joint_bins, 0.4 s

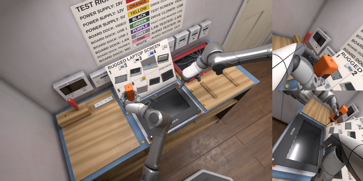R joints 95 56 -94 98 111 -45 -20, 676 -134 963, 0 -14 -99, 28 95 -14, 71, tips 9 -10 133, 16 107 136, 6 47 80, -11 43 72. L joints 36 21 -32 100 -26 -79 138, 775 194 1001, 89 -29 -35, -31 -95 1, 36, tips 14 -22 134, 24 -74 135, 7 -74 134, -11 -74 131. Torso joints 680. Base. Camera 339 298 1726, 51 -17 -85, -46 -88 -10

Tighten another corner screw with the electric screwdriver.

129 129 128 130 127 129 129 173 128 128 128 128 128 128 128 128 128 128 128 128 134 119 128 122 114 110 133 51 128 128 128 128 128 128 128 128 128 128 128 128 128 128 128 128
